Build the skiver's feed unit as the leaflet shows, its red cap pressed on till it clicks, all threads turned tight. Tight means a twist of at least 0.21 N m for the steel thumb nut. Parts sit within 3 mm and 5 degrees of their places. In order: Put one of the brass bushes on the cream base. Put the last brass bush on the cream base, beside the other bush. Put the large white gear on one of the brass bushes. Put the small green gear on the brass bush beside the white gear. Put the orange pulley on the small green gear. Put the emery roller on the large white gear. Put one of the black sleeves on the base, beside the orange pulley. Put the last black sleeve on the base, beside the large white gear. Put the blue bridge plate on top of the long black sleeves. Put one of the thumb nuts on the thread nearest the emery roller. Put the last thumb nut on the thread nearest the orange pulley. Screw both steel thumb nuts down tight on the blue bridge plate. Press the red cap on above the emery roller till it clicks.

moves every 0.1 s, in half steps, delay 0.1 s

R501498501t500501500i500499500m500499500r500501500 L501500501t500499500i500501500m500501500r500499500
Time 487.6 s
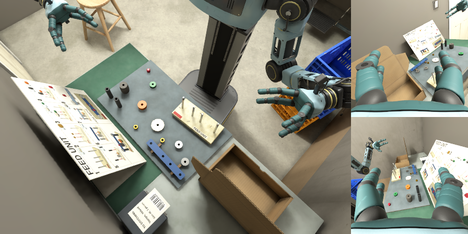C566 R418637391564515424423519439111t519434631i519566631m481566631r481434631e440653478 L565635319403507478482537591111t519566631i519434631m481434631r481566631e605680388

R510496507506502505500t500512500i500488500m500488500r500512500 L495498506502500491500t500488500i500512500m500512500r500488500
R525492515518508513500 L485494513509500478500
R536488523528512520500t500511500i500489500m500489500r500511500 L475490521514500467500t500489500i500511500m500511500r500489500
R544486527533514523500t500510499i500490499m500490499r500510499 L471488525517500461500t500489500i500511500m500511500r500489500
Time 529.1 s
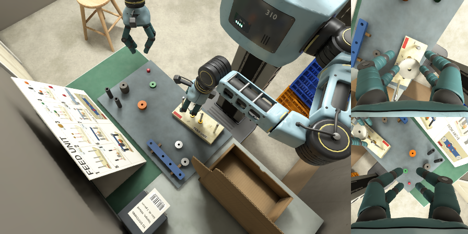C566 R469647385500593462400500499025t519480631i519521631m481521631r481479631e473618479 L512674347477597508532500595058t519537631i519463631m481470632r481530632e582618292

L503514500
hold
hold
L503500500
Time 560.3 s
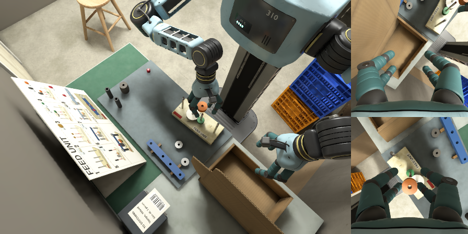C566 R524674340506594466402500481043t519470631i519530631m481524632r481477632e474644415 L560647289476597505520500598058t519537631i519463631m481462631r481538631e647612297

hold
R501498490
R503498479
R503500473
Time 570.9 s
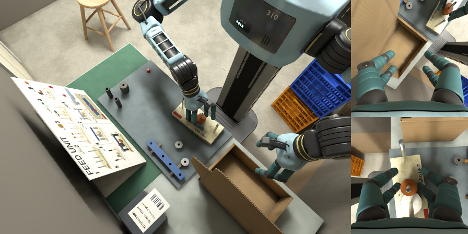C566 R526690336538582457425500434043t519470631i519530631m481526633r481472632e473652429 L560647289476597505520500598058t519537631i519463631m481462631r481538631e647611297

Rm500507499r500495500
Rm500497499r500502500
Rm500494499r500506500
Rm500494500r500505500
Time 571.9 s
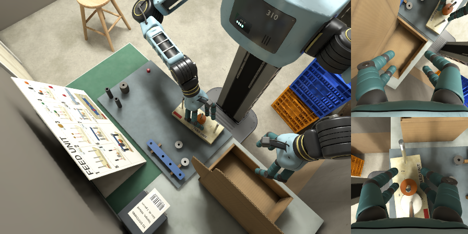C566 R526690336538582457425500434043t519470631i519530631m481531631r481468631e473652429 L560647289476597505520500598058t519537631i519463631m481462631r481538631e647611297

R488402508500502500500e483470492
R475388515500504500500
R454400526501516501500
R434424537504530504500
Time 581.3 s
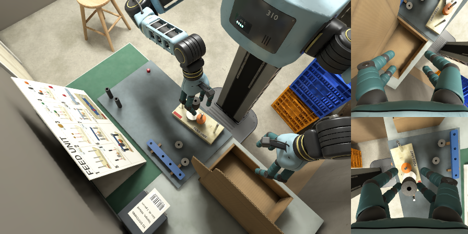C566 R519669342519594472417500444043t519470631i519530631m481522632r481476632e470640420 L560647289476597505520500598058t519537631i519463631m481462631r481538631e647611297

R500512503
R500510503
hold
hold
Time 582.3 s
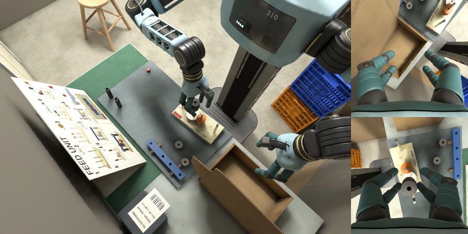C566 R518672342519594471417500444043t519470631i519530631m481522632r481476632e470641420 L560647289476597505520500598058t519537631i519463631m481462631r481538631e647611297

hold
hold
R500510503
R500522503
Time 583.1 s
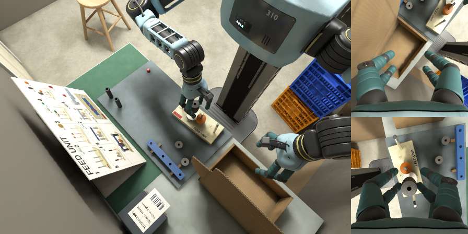C566 R518676342519594471417500444043t519470631i519530631m481522632r481476632e470643422 L560647289476597505520500598058t519537631i519463631m481462631r481538631e647611297

R500542503
R500536503
R502522504
hold
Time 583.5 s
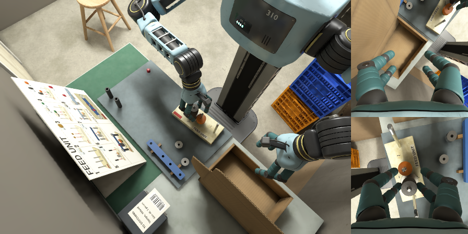C566 R518685342519594472417500444043t519470631i519530631m481522632r481476632e471646423 L560647289476597505520500598058t519537631i519463631m481462631r481538631e647611297

hold
R500500503
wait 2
Rm500511500r500491500
Rm500518499r500485499
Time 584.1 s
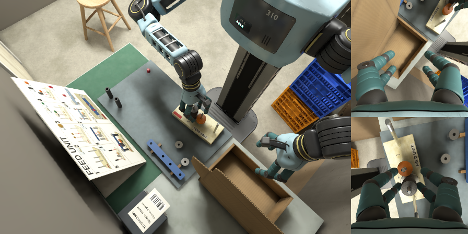C566 R518685342519594471417500444043t519470631i519530631m481523632r481476632e471646424 L560647289476597505520500598058t519537631i519463631m481462631r481538631e647611297

Rm500519499r500481499
Rm500510499r500491499
Rm500498500r500502500
Rm500493500r500507500
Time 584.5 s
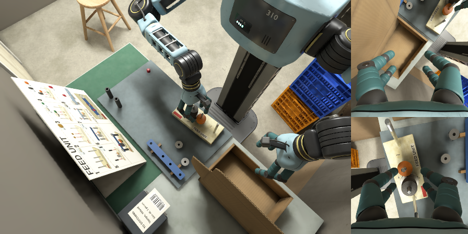C566 R518685342519594471417500444043t519470631i519530631m481539631r481461631e471646424 L560647289476597505520500598058t519537631i519463631m481462631r481538631e647611297

Rm500493500r500507500
hold
hold
hold
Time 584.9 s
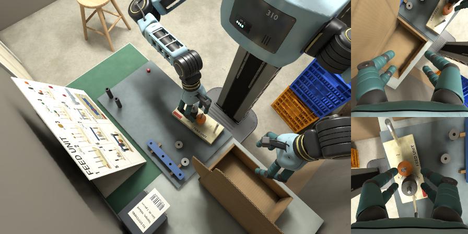C566 R518685342519594471417500444043t519470631i519530631m481532631r481468631e471646424 L560647289476597505520500598058t519537631i519463631m481462631r481538631e647611297

R496466504m500498500r500502500
R490434505
R471412508
R454414512500504500500
R441436514500516500500
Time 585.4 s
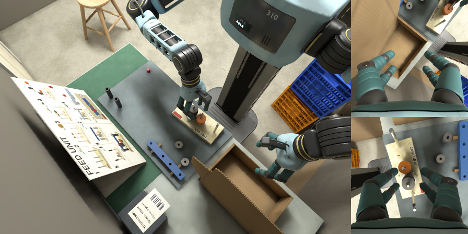C566 R517678342519594471417500444043t519470631i519530631m481531631r481470631e470643423 L560647289476597505520500598058t519537631i519463631m481462631r481538631e647611297

R437460515500530500500
R424482517500540500500
R412496519499546499500
R395502523499548499500
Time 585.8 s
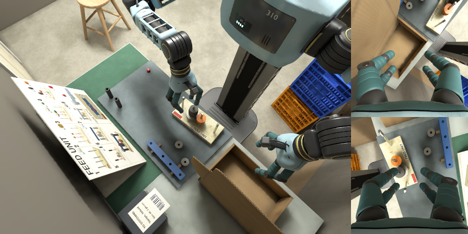C566 R507669344515594469410500456043t519470631i519530631m481531631r481470631e467638428 L560647289476597505520500598058t519537631i519463631m481462631r481538631e647611297

R384508526499550499500
R375508526499550501500
R372510526499550501500
R374508525499550501500
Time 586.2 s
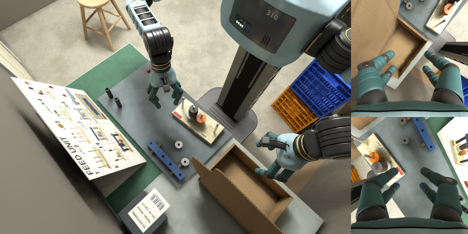C566 R488670347507594465402501482043t519470631i519530631m481531631r481470631e465637438 L560647289476597505520500598058t519537631i519463631m481462631r481538631e647611297

R375510526499550501500
R375508526499550501500
R375508526499550501500
R379508525499548501500
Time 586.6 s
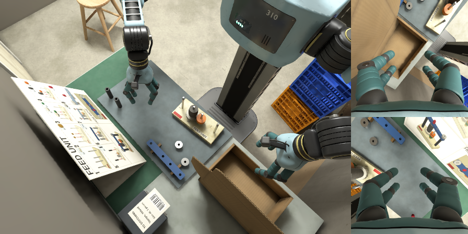C566 R467672351497593464401501510043t519470631i519530631m481531631r481470631e465635445 L560647289476597505520500598058t519537631i519463631m481462631r481538631e647611297

R389510523499546501500
R409512519500540503500
R430518514500532503500
R451534512500522503500
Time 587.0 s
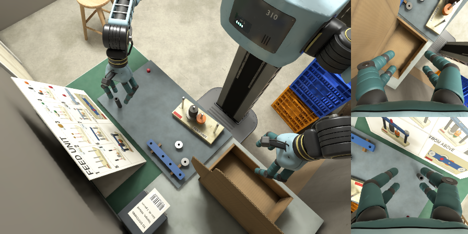C566 R448674354488593466407501536043t519470631i519530631m481531631r481470631e464634448 L560647289476597505520500598058t519537631i519463631m481462631r481538631e647611297

R468550508
R480544506
hold
R499508501500500500500
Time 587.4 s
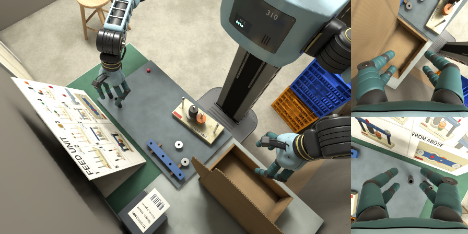C566 R441680355484593467410500545043t519470631i519530631m481531631r481470631e465636448 L560647289476597505520500598058t519537631i519463631m481462631r481538631e647611297

hold
hold
hold
hold
hold
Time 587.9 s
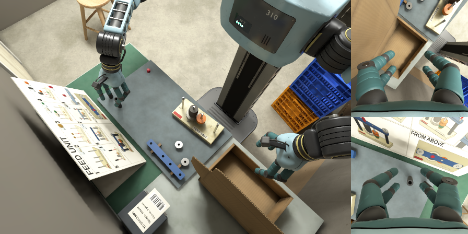C566 R440681355484593468410500545043t519470631i519530631m481531631r481470631e465636448 L560647289476597505520500598058t519537631i519463631m481462631r481538631e647611297

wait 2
R501502499t500505500i500494500m500495500r500505500
R500508497
R500518497t500505500m500495500
R500528500t500506500i500495500m500495500r500505500
R500536500m500495500r500505500
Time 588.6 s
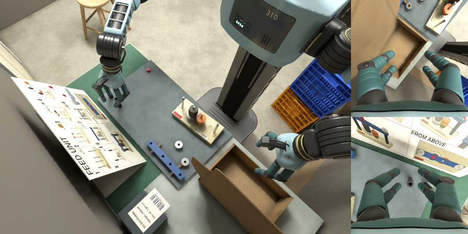C566 R440684354484593468410500545031t519476631i519524631m481525631r481475631e465637447 L560647289476597505520500598058t519537631i519463631m481462631r481538631e647611297

R500538503t500504499i500493498m500494499r500506499
R500526503t500514495i500478492m500479493r500521493
Rt500499500i500499500m500499500r500501500
Rt500497501i500505501
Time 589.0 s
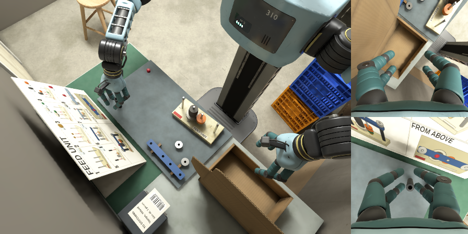C566 R440689354484593468410500545010t519485629i519512628m481515629r481485629e466639447 L560647289476597505520500598058t519537631i519463631m481462631r481538631e647611297

Ri500511503m500507502r500493502
R501500501
Rm500501501r500498501
Rm500488500r500511500
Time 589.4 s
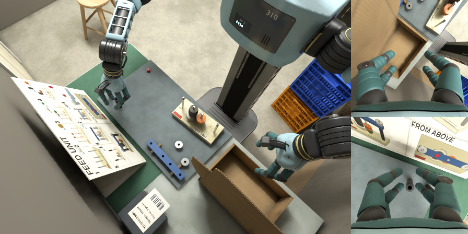C566 R440689355484593468410500545025t519479631i519520631m481521631r481479631e466639447 L560647289476597505520500598058t519537631i519463631m481462631r481538631e647611297

Rm500488500r500512500
hold
Rm500492499r500509499
Rm500487497r500513497
Rm500485496r500516496
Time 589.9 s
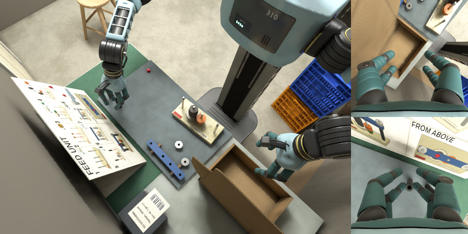C566 R440689355484593468410500545025t519479631i519521631m481515633r481486632e466639447 L560647289476597505520500598058t519537631i519463631m481462631r481538631e647611297

hold
hold
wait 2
R501492501
R501480501
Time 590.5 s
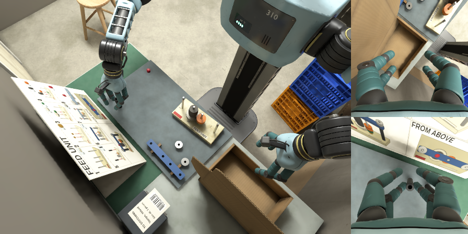C566 R440689355484593468410500545025t519479631i519521631m481515634r481487633e466639447 L560647289476597505520500598058t519537631i519463631m481462631r481538631e647611297

R500466503
R504456501
R521450495500498500500
R543448488
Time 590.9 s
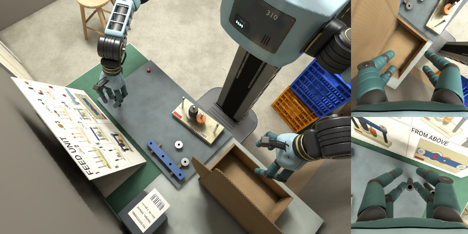C566 R441682354484593467410500544025t519479631i519521631m481515634r481487634e465637447 L560647289476597505520500598058t519537631i519463631m481462631r481538631e647611297

R578452477500496500500
R605458472500496500500
R625464465500494500500
R633466465
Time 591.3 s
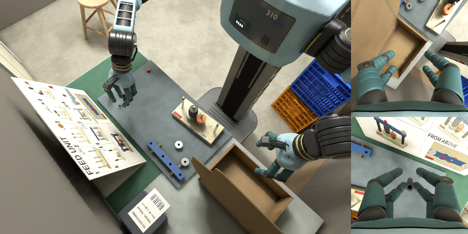C566 R456675350484593467409500542025t519479631i519521631m481515634r481487634e465636444 L560647289476597505520500598058t519537631i519463631m481462631r481538631e647611297

R634466463500494500500
R634466463
R634466463500494500500
R634466463500494497500e516512414
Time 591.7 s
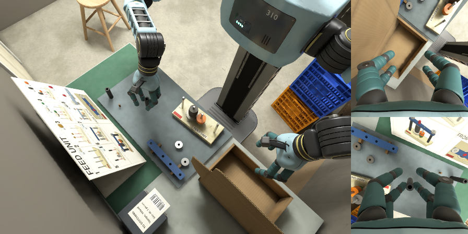C566 R475671345484593467409499540025t519479631i519521631m481515634r481487634e465637437 L560647289476597505520500598058t519537631i519463631m481462631r481538631e647611297

R634466463500494497500
R634468463500494497500
R633466465500494500500
R633466465500494500500e536480397
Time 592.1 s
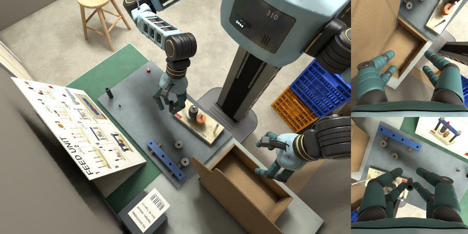C566 R500664338486593466407500537025t519479631i519521631m481515634r481487634e470638418 L560647289476597505520500598058t519537631i519463631m481462631r481538631e647611297

R633466465500494500500e537464398
R633466465e538442399
R633468465499494499500e544430402
R626470467e552430409
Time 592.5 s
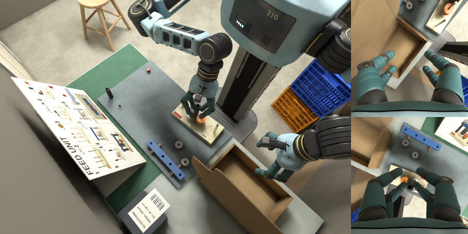C566 R519660332487593466406499535025t519479631i519521631m481515634r481487634e475633405 L560647289476597505520500598058t519537631i519463631m481462631r481538631e647611297

R604488473499496499500
R577504481499496499500
R546512491
hold
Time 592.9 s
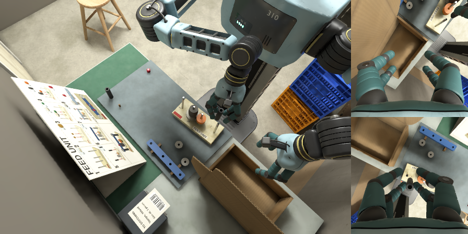C566 R536658327487593465405499533025t519479631i519521631m481515634r481487634e484625391 L560647289476597505520500598058t519537631i519463631m481462631r481538631e647611296

hold
hold
hold
hold
hold
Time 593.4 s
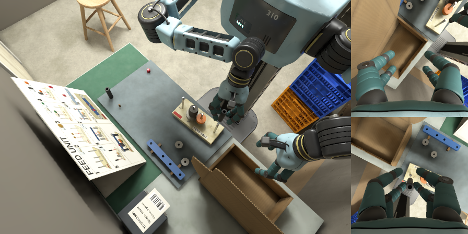C566 R537659327488593465405500532025t519479631i519521631m481515634r481487634e484625391 L560647289476597505520500598058t519537631i519463631m481462631r481538631e647611296

hold
hold
R499498504
hold
R499500504
R499500504
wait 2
R500498503
R499498499
R494498489
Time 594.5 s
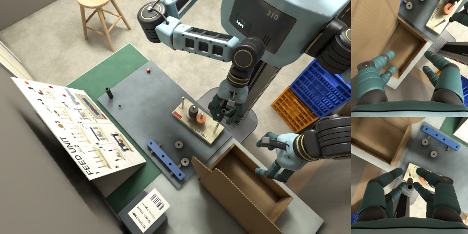C566 R537659327488593465405500532025t519479631i519521631m481515634r481487634e484625391 L560647289476597505520500598058t519537631i519463631m481462631r481538631e647611296

R491498483
R491500483
R494500489500500500500
R497502494
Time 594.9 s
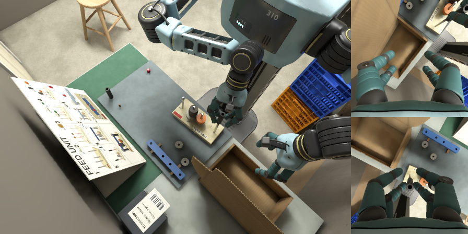C566 R536659325488593465405500532025t519479631i519521631m481515634r481487634e484625391 L560647289476597505520500598058t519537631i519463631m481462631r481538631e647611296

R499504499
R500508500
R500510503
R500514503
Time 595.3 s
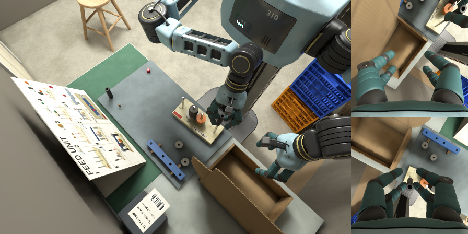C566 R536660324488593465405500532025t519479631i519521631m481515634r481487634e485625390 L560647289476597505520500598058t519537631i519463631m481462631r481538631e647611296

R500512503
hold
hold
hold
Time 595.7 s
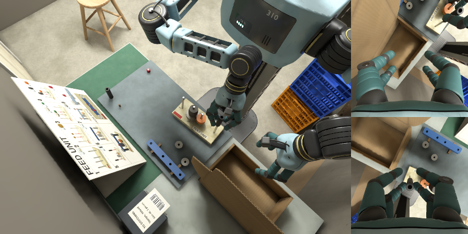C566 R536662324488593465405500532025t519479631i519521631m481515634r481487634e485626391 L560647289476597505520500598058t519537631i519463631m481462631r481538631e647611296

hold
R499512504
R499526504
R500540506
R500548503
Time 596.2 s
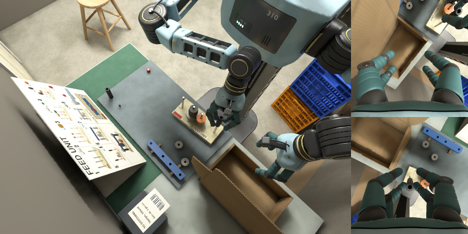C566 R535664324488593465405500532025t519479631i519521631m481515634r481487634e484627391 L560647289476597505520500598058t519537631i519463631m481462631r481538631e647611296

R502558504
R500560503
R499560504
R499558504
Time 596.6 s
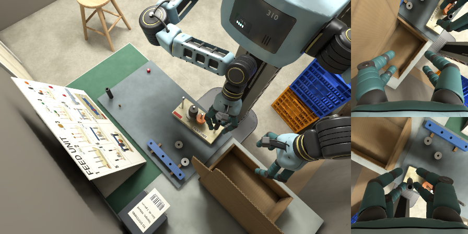C566 R535672324488593465405500532025t519479631i519521631m481515634r481487634e484630392 L560647289476597505520500598058t519537631i519463631m481462631r481538631e647611296

R500552503
R500544503
R500528503
hold
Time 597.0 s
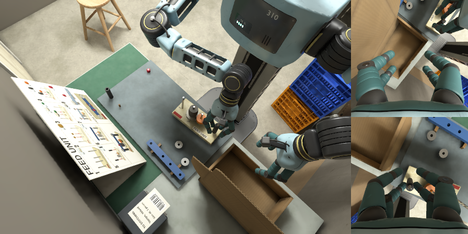C566 R535681324488593465405500532025t519479631i519521631m481515634r481487634e485634393 L560647289476597505520500598058t519537631i519463631m481462631r481538631e647611296

hold
hold
hold
Rm500508500r500490500
Rm500512500r500485500
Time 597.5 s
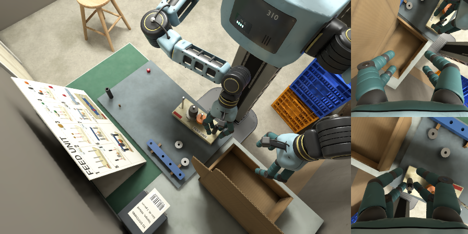C566 R535683324488593465405500532025t519479631i519521631m481515634r481486634e485635393 L560647289476597505520500598058t519537631i519463631m481462631r481538631e647611296

Rm500515499r500485499
Rm500506499r500492499
Rm500498498r500502498
Rm500494498r500505498
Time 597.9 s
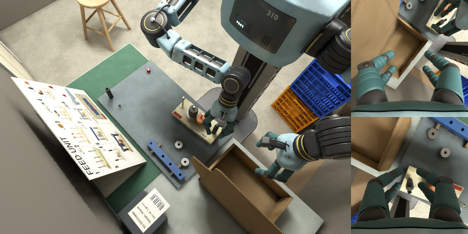C566 R535683324488593465405500532025t519479631i519521631m481527633r481473633e485635393 L560647289476597505520500598058t519537631i519463631m481462631r481538631e647611296

Rr500505499
Rr500503499
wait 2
R497468506
R492436506
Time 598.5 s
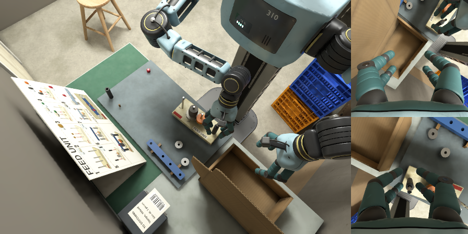C566 R535683324488593465405500532025t519479631i519521631m481521631r481478631e485635393 L560647289476597505520500598058t519537631i519463631m481462631r481538631e647611296

R474414514
R454414523500502500500e470470521
R437436529500512500500
R428460534501522501500
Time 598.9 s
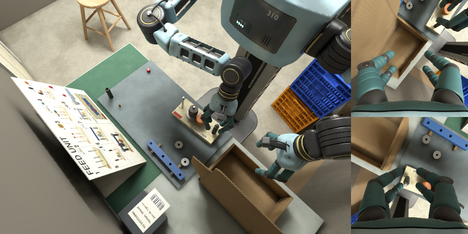C566 R532672325488593465405500532025t519479631i519521631m481521631r481478631e481630395 L560647289476597505520500598058t519537631i519463631m481462631r481538631e647611296

R411486540501530501500
R394500547501532501500
R380508553500532500500
R375512556500532500500
